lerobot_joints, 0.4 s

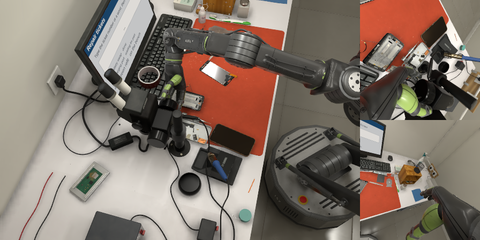R joints 139 13 -80 92 -78 102 -98, 360 28 1214, 0 0 -100, 100 0 0, 96, tips 15 -12 123, 21 106 124, 4 106 125, -13 107 122, -28 104 102. L joints -62 133 14 58 106 -93 -70, 343 647 913, -62 77 -16, 16 32 93, 76, tips 15 -1 125, 24 -92 126, 6 -92 125, -10 -41 66, -22 -39 60. Torso joints 324. Camera -254 903 1926, 45 -22 -87, -49 -87 -3
{"right_j1.pos": 138.8, "right_j2.pos": 12.7, "right_j3.pos": -79.9, "right_j4.pos": 91.8, "right_j5.pos": -77.9, "right_j6.pos": 102.0, "right_j7.pos": -98.5, "right_grip.pos": 100, "right_thumb_x.pos": 14.9, "right_thumb_y.pos": -12.0, "right_thumb_z.pos": 123.1, "right_index_x.pos": 21.1, "right_index_y.pos": 105.6, "right_index_z.pos": 124.2, "right_middle_x.pos": 3.9, "right_middle_y.pos": 106.3, "right_middle_z.pos": 125.3, "right_ring_x.pos": -12.6, "right_ring_y.pos": 106.7, "right_ring_z.pos": 121.6, "right_little_x.pos": -28.2, "right_little_y.pos": 104.3, "right_little_z.pos": 102.2, "left_j1.pos": -61.8, "left_j2.pos": 132.8, "left_j3.pos": 13.6, "left_j4.pos": 58.0, "left_j5.pos": 106.2, "left_j6.pos": -92.9, "left_j7.pos": -70.0, "left_grip.pos": 80, "left_thumb_x.pos": 15.5, "left_thumb_y.pos": -0.7, "left_thumb_z.pos": 124.6, "left_index_x.pos": 23.8, "left_index_y.pos": -92.1, "left_index_z.pos": 125.5, "left_middle_x.pos": 6.2, "left_middle_y.pos": -92.0, "left_middle_z.pos": 125.3, "left_ring_x.pos": -10.2, "left_ring_y.pos": -40.5, "left_ring_z.pos": 65.6, "left_little_x.pos": -21.7, "left_little_y.pos": -38.6, "left_little_z.pos": 59.8, "t1.pos": 324.0}

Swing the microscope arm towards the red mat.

{"right_j1.pos": 138.8, "right_j2.pos": 12.7, "right_j3.pos": -79.9, "right_j4.pos": 91.8, "right_j5.pos": -77.9, "right_j6.pos": 102.0, "right_j7.pos": -98.5, "right_grip.pos": 100, "right_thumb_x.pos": 14.9, "right_thumb_y.pos": -12.0, "right_thumb_z.pos": 123.1, "right_index_x.pos": 21.1, "right_index_y.pos": 105.6, "right_index_z.pos": 124.3, "right_middle_x.pos": 3.9, "right_middle_y.pos": 106.3, "right_middle_z.pos": 125.3, "right_ring_x.pos": -12.6, "right_ring_y.pos": 106.7, "right_ring_z.pos": 121.6, "right_little_x.pos": -28.2, "right_little_y.pos": 104.3, "right_little_z.pos": 102.2, "left_j1.pos": -63.5, "left_j2.pos": 133.2, "left_j3.pos": 14.1, "left_j4.pos": 55.1, "left_j5.pos": 107.3, "left_j6.pos": -93.9, "left_j7.pos": -70.1, "left_grip.pos": 57, "left_thumb_x.pos": 14.5, "left_thumb_y.pos": -11.7, "left_thumb_z.pos": 124.6, "left_index_x.pos": 23.8, "left_index_y.pos": -81.2, "left_index_z.pos": 125.5, "left_middle_x.pos": 6.2, "left_middle_y.pos": -81.0, "left_middle_z.pos": 125.3, "left_ring_x.pos": -10.3, "left_ring_y.pos": -40.6, "left_ring_z.pos": 65.2, "left_little_x.pos": -21.2, "left_little_y.pos": -39.1, "left_little_z.pos": 59.4, "t1.pos": 324.0}
